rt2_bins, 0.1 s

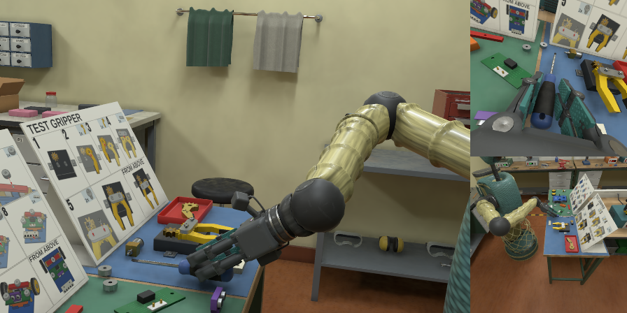R 553 217 48, 69 43 -58, 52 -85 0, 32. Base. Camera -104 725 428, 74 -63 -22, -64 -77 6

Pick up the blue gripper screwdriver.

0 130 121 144 121 138 130 254 128 128 128
